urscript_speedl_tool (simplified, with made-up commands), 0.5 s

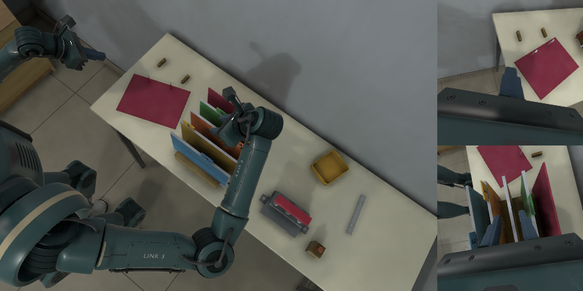R 50 763 326, -42 85 33, 61 -1 79, 34. L -323 832 584, 63 71 32, 46 -1 -89, 0. Base. Camera 1755, 6 94 33, 100 -6 0

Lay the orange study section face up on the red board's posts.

right: speedl(in_tool([-0.006, 0.000, 0.082, 0.01, 0.00, -0.01]), a=5)
right: rq_move(176)
left: speedl(in_tool([0.000, 0.000, 0.000, 0.00, 0.00, 0.00]), a=5)
left: rq_move(254)
set_base([0.000, 0.000, 0.000])
